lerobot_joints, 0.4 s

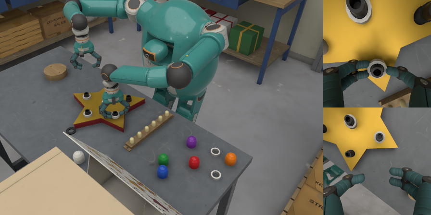R joints 68 74 -44 125 94 -99 108, 369 -245 144, 1 1 -100, 74 -68 0, 48, tips 0 -33 129, 12 32 131, -12 32 131. L joints 96 35 -86 94 -89 76 -138, 439 17 38, 0 0 -100, -81 59 1, 32, tips 0 26 129, 12 -23 131, -12 -23 131. Torso joints 478. Base. Camera 1048 808 948, -57 -49 -66, -66 75 1
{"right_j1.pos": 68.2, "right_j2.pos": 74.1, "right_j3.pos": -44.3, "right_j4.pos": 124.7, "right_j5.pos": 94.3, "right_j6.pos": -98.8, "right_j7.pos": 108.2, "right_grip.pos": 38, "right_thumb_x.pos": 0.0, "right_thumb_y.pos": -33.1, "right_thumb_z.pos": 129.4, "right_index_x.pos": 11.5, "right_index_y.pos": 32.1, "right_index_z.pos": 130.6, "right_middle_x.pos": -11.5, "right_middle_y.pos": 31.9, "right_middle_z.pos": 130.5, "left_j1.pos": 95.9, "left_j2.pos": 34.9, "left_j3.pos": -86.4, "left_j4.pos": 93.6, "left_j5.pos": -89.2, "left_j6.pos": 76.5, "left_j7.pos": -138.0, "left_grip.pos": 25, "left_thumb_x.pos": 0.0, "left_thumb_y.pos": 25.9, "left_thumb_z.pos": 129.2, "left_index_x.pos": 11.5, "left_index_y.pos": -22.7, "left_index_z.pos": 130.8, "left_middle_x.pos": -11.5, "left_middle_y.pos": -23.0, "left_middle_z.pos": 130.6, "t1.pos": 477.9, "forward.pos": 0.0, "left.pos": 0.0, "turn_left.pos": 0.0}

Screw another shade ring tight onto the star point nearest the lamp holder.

{"right_j1.pos": 68.1, "right_j2.pos": 74.1, "right_j3.pos": -44.3, "right_j4.pos": 124.7, "right_j5.pos": 94.3, "right_j6.pos": -98.8, "right_j7.pos": 108.1, "right_grip.pos": 38, "right_thumb_x.pos": 0.0, "right_thumb_y.pos": -33.1, "right_thumb_z.pos": 129.4, "right_index_x.pos": 11.5, "right_index_y.pos": 32.2, "right_index_z.pos": 130.4, "right_middle_x.pos": -11.5, "right_middle_y.pos": 32.0, "right_middle_z.pos": 130.4, "left_j1.pos": 96.0, "left_j2.pos": 34.9, "left_j3.pos": -86.7, "left_j4.pos": 93.4, "left_j5.pos": -88.9, "left_j6.pos": 76.2, "left_j7.pos": -166.7, "left_grip.pos": 30, "left_thumb_x.pos": 0.0, "left_thumb_y.pos": 29.7, "left_thumb_z.pos": 129.4, "left_index_x.pos": 11.5, "left_index_y.pos": -26.9, "left_index_z.pos": 130.7, "left_middle_x.pos": -11.5, "left_middle_y.pos": -27.3, "left_middle_z.pos": 130.5, "t1.pos": 477.9, "forward.pos": 0.0, "left.pos": 0.0, "turn_left.pos": 0.0}
